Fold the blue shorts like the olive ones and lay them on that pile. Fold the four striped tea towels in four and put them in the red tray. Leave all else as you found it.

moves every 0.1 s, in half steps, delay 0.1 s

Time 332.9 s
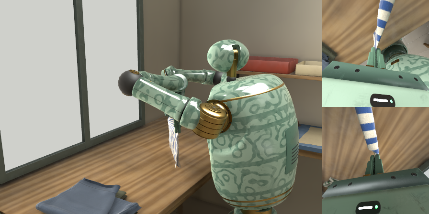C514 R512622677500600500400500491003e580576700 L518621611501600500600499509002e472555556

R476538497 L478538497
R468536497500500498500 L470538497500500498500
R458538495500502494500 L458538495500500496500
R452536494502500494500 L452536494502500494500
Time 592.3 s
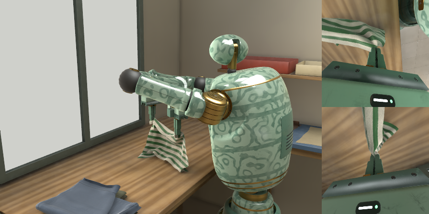C514 R490626684499600500421500438002e556585709 L519624619500600500541500409003e472554567

R500500500
L500500500
hold
hold
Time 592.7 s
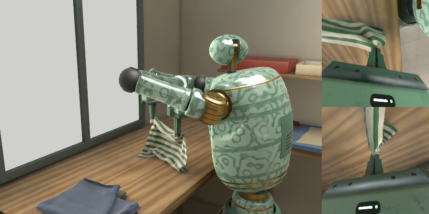C514 R490625684500600500421500438002e556584710 L518623619500600499540500409003e472553566

hold
hold
hold
hold
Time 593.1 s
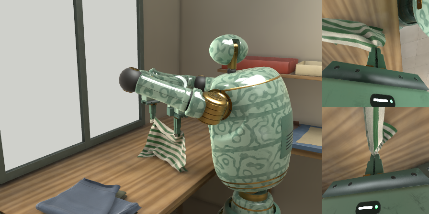C514 R490625684500600500421500438002e556584710 L518623619500600499541500409003e472553566

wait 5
R518478495496510498500 L498478490504510500500
R536458491494518498500 L495458482506518500500
R544446488494520498500 L495448476506520502500
R546448490494520496500 L495450476506520502500
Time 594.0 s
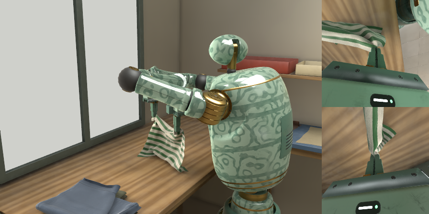C514 R493621683500600498417499444002e558581712 L518619618500600502535502406003e472551562

R544448490492520496500 L493450478506520502500
R544448490492520496500 L495450476506520502500
R544448490492520496500 L495448476506520502500
R546450488492522496500 L495450478506520502500
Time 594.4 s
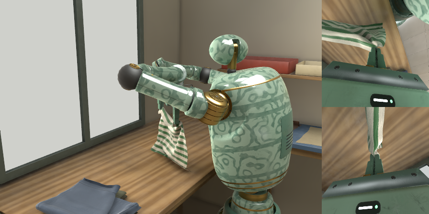C514 R502611681501600493410498456002e564572717 L517609613500600507520507402003e473548552

R549458482492524498500 L491462480506522502500
R555466478494526500500 L489468480508526500500
R557472476494528498500 L487474480506528500500
R557472476492530498500 L487474482506528500500
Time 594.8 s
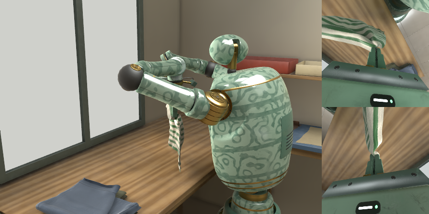C514 R512602678500599488404496472002e572565721 L515600608500599512504512401003e474548542

R559472476492530498500 L487474482506528500500
R559472476492528500500 L489472482506528500500
R559472474492528500500 L489472480506528500500
R559472474492528500500 L487474482506528500500
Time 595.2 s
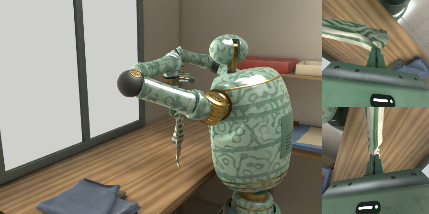C514 R524596673497599483400495493002e582560725 L512594605504599516483517403003e474551533

R559480468496528498500 L491484484504528500500
R557490462498526498500 L498492486502526500500
R557496458500526498500 L500496488500526500500
R557496458500526500500 L500496490500526500500
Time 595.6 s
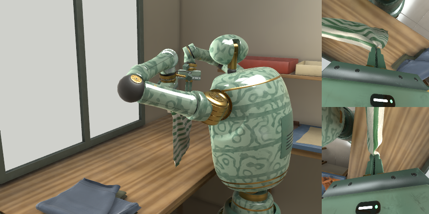C514 R536592666493598481401495513002e590555726 L510591601507598518464520409003e475554528

R557496458498526500500 L500496488500526500500
R557496458498526500500 L500496488500526500500
R557496458500526498500 L500498488500526500500
R555496460500526498500 L500498488500524500500e508494488
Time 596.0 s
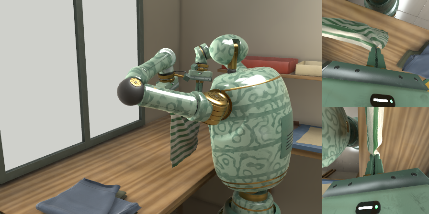C514 R547592657489598483405495532002e594549725 L510590599511598517447520418003e475556526

R535498475 L500498492500514500500e508490488
Le504494494
hold
R500500500500502500500
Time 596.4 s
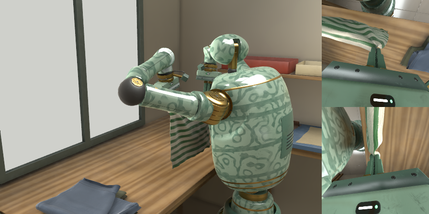C514 R555591652488598484410496543002e596544724 L510590597513598515438520424003e476556524

L502498500
hold
hold
hold
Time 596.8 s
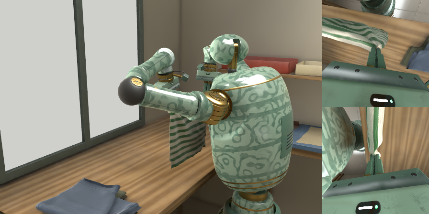C514 R555591652488598484410496543002e596544724 L510590597513598515438520424003e476556525

hold
hold
hold
hold
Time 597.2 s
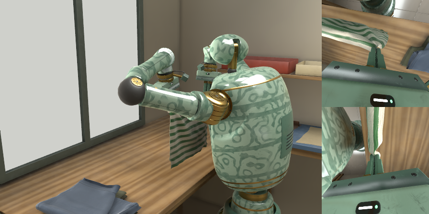C514 R555591652488598484410496543002e596544724 L510590597513598515438520424003e476556525

hold
hold
hold
hold
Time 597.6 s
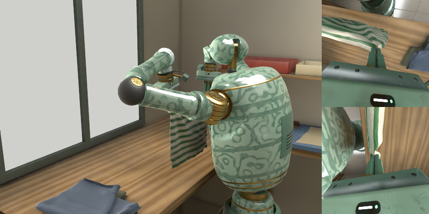C514 R555591652488598484410496543002e596544724 L510590597513598515438520424003e476556525

hold
hold
hold
hold
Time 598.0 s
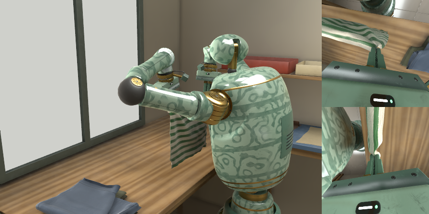C514 R555591652488598484410496543002e596544724 L510590597513598515438520424003e476556525

hold
hold
hold
hold
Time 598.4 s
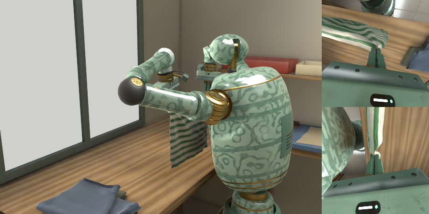C514 R555591652488598484410496543002e596544724 L510590597513598515438520424003e476556525

hold
hold
hold
hold
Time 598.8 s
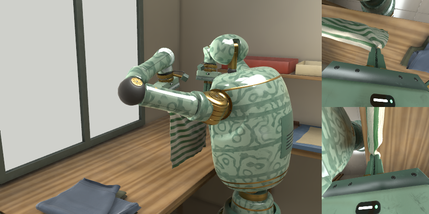C514 R555591652488598484410496543002e596544724 L510590597513598515438520424003e476556525

hold
hold
hold
hold
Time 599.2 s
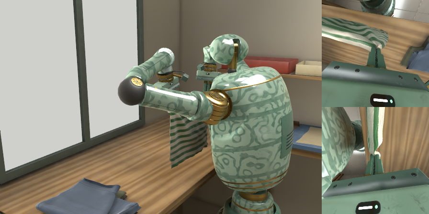C514 R555591652488598484410496543002e596544724 L510590597513598515438520424003e476556525

hold
hold
R481524515 L482524515
R461546529 L463548529
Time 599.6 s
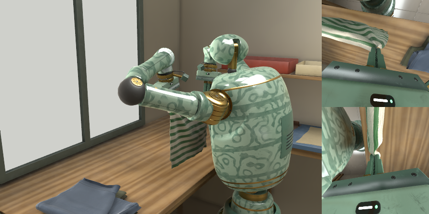C514 R555591652488598484410496543002e596544724 L510590597513598515438520424003e476556525

R455552536 L455554536
R461544531 L461544531
R465540529500500502500 L467540527
R465540529 L465540529
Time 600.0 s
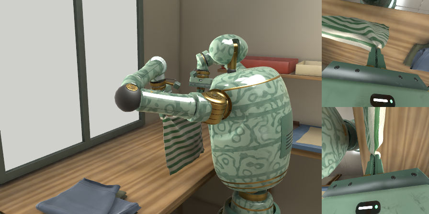C514 R546601659488598484410496543002e593553727 L502600604513598515438520424003e473562529

R461546533502500500500 L461546531498500502500
R457550534504500498500 L459552533496502504500
R457554534504500498500 L457556534
R457554534506500498500 L457556536498500504500
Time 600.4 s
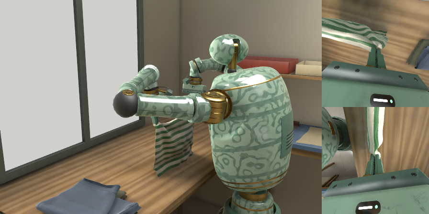C514 R538611665489598485410497543002e591561728 L494609611512598513438518424003e470569534

R457554536506500498500 L457554536496498504500
R455554536504500498500 L459554535496500506500
R455554536504502498500 L459554533496500506500e493526534
R457552534506502498500 L459554533e495526534
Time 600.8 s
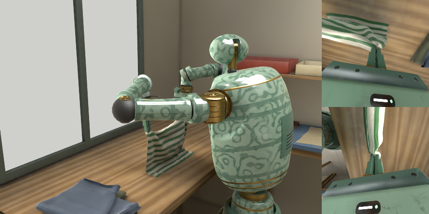C514 R529623673492599488409498542002e587569728 L484621618510599510437514423003e468576541

R457552534506500498500 L457554534498500504500
R457554534 L457554536496500504500
R457554534506500500500 L457554536496500506500
R455556536508502500500 L457556536498500508500
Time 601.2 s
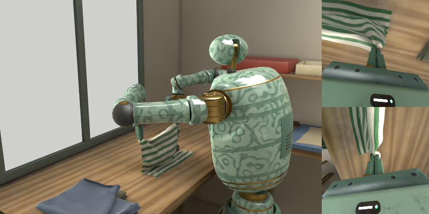C514 R520635680494599491409499542002e582577727 L475633625508599507437510423003e467582549

R455556534508502500500 L457556536498500508500
R455556534508500500500 L457556536498500508500
R455554534508500500500 L457556536498500508500
R455554534508500500500 L457556536498500510500
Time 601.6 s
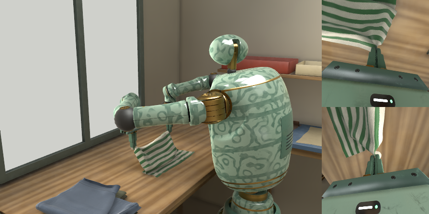C514 R511647688496600496410498543002e576584724 L466645633503600505437506423003e468589558

R455554534508500500500 L457554536498500510500
R457554534508500502500 L459552535498500508500
R465546527506502504500 L465546529502500508500
R471536521506502506500 L471538523504500508500
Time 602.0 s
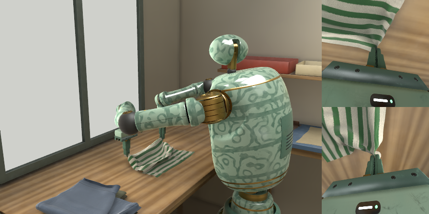C514 R502659695497600502409497542002e570591720 L457658640498600502436500423003e471596568

R475530517506500508500 L477532519506500508500
R479530517504500506500 L479528519
R486520510502500504500 L486520512504500504500
hold
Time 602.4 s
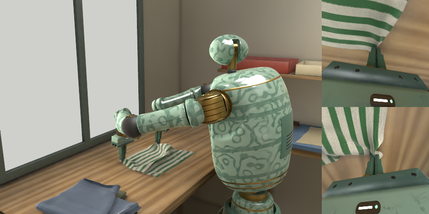C514 R496667699494600505410492542002e567596717 L452666645494600505436500423003e473601572

hold
hold
hold
hold
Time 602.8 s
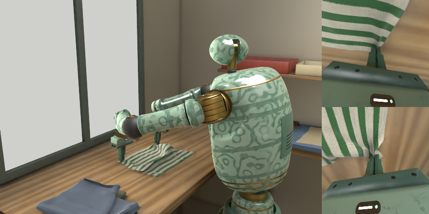C514 R496668700493600506410491542002e567596717 L451666646493600506436500423003e473601572

R500498500
R500498500500500500516 L502498500500500500515
hold
R502498500500500500520 L500498498500500500518
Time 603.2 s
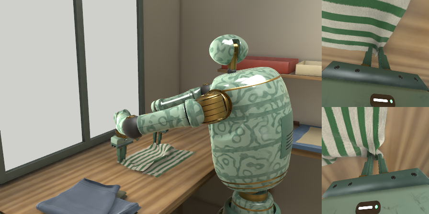C514 R496668700493600506410491542018e567596717 L451666646493600506436500423018e473601572

R502498502
L498498498
R502500500
R502500500
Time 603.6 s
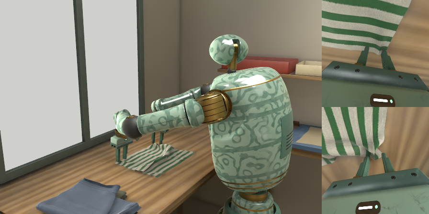C514 R496668700493600506410491542036e567596717 L450666645493600506436500423036e473601572

hold
hold
R502476502500500500503 L500478498500500500503
R502454504500500500505 L498456496500500500505
R502444504 L496444496
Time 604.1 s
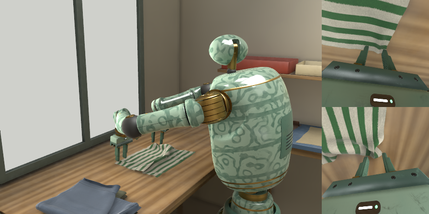C514 R496665701493600506410491542041e568596717 L450664645493600506436500423041e473601572

R502446502500498500500 L498446496
R496452496500488498500 L518452487498498498500
R490456488498476496500 L539458475496498496500
R487458482498468496500 L549460468496498496500e487470468
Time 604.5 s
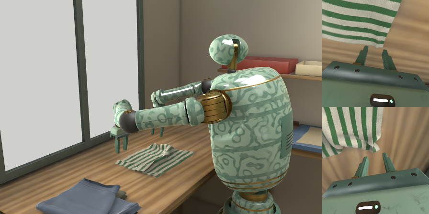C514 R495654701493600505407492537041e568590719 L452653643493600505437500422041e471595570

R487460482498466496500 L551462468496498494500e489468468
R487460484498468494500 L551462468496498494500
R487458484498468494500 L551462468496498494500
R487458482498468494500 L551462466496498494500
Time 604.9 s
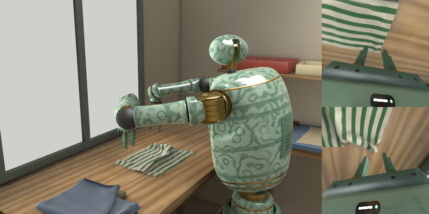C514 R492646697496600502401496514041e564586717 L463645637496600503438500422041e468589563

R487458482500468496500 L551462468496498494500
R487460484500468496500 L551462468496498494500
R487462482498468496500 L553462472496498494500
R483470477498468498500 L558470490498496496500
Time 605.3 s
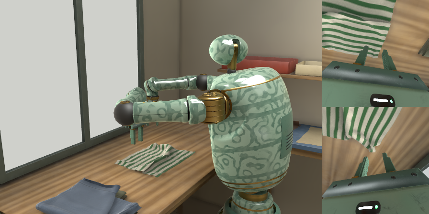C514 R489637694499600500401499490041e560582714 L473637630499600501439500421041e467583557

R479480471500466498500 L564478508498496498500
R477486469502464500500 L569484518498496500500
R477486467500464500500 L569484520500496500500
R479486467500464500500 L567482518500494498500
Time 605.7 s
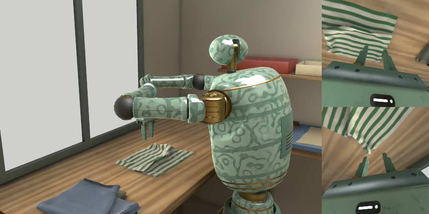C514 R485633688500600500406500465041e555581709 L486633631500600500441499419041e467578561

R477486467500464502500 L569482518500494498500
R477486469500464502500 L569482520500496500500
R477486467500464500500 L569484520500496500500
R477486467500464500500 L567484518500496500500
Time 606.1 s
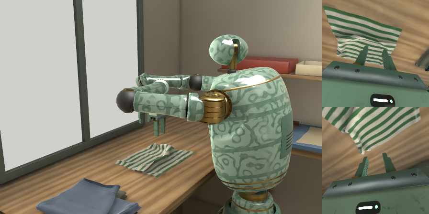C514 R480631681500600499419500441041e549581703 L501629635500600500444500417041e469574569

R477484467500464502500 L567484518500496498500
R479486467500464502500 L567482520500496498500
R479486469500466502500 L565482518500496500500
R487492480502480500500 L540488511
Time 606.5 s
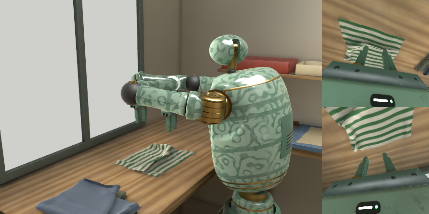C514 R475628674500600499437499422041e544580695 L514626639500600499447499415041e472569579

hold
hold
hold
R498530502 L500532498
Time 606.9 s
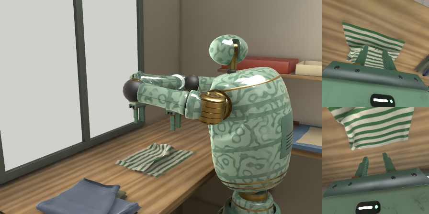C514 R473627673501600500442500418041e542580692 L518625640500600499448499415041e474566583

R496564502 L500564498500504500500
R494584500500502500500 L500582498500506498500
R494582500 L502580498500506500500
R496578500500502502500e502538490 L502578496502506500500
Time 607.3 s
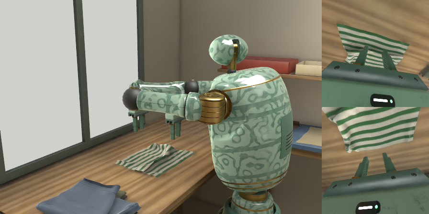C514 R472641673501600500441500419041e542587691 L518638640501600499445500416041e473575583

R496578500500502502500e500534486 L502576496502506500500
R494580502500504500500 L500578496500506500500
R494574502 L500572496500506500500
R498546500 L502546498
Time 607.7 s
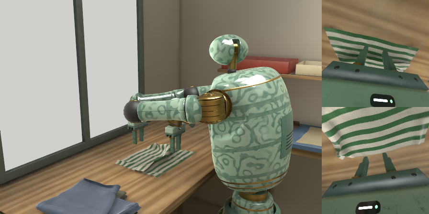C514 R471658673501600499440500420041e542595687 L517655640501600499442500419041e474588583

R500516500500500502500 L502516498
hold
hold
R500526498 L498530502
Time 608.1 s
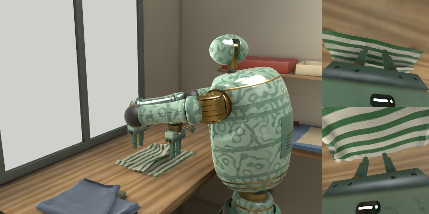C514 R471662674500600499440500420041e542598685 L518659639501600499441500419041e474593582

R500550498 L496556502
R500550500 L498556502
R500532502 L500534500
R502514500 L502514500
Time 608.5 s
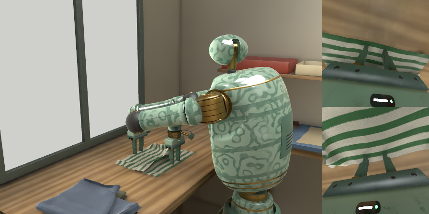C514 R471670673501600499440500420041e542601682 L517669640501600499441500419041e476599582

hold
hold
R502508500500500500493 L502506498500500500493
hold
hold
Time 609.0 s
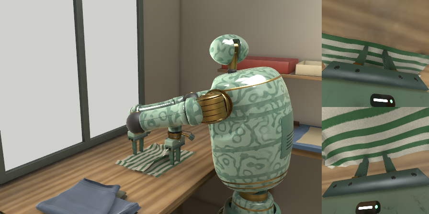C514 R471670673500600500440500420035e541602681 L517669640500600500441500419035e476600582

hold
R502508500498502500495 L500506500500500500495
hold
hold
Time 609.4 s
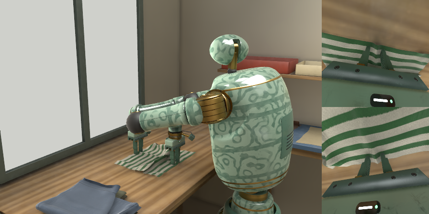C514 R471670673500600500439500420030e542602681 L517669640500600500441500419030e476600582

hold
R500508498500500500494 L500506498500500500493
hold
hold
R502508500498500500500
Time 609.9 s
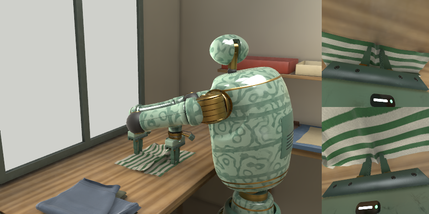C514 R471670673500600500440500420025e542602681 L517669640500600500441500419024e476600582

R502508500498500500494 L500506500500500498494
hold
hold
hold
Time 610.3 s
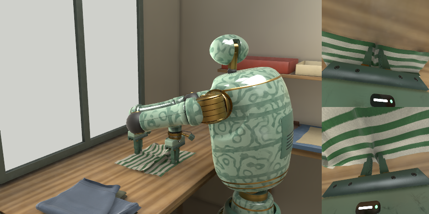C514 R471670674500600500440500420019e542602682 L517669640500600500441500419018e476600582

R500508498498500500494 L500506498500500500494
hold
hold
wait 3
R500508498500500500493 L500506500500500500494
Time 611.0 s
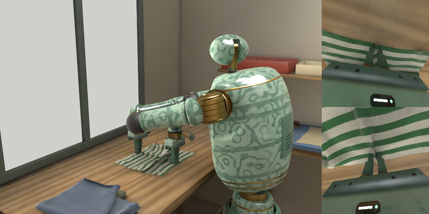C514 R471670674500600500440500420014e542602682 L517669640500600500441500419013e476600582

R500508498500500500493 L500506500500500500494
hold
hold
hold
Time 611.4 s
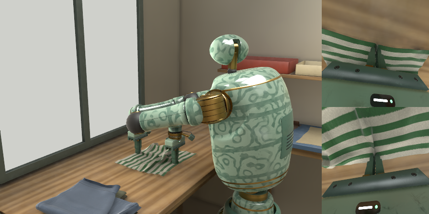C514 R471670673500600500440500420004e542602681 L517669640500600500441500419005e476600582

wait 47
R502498500 L504498498
R502488500 L506488496
R500480502500498500495 L508478494500500500495
R502472500 L510472494
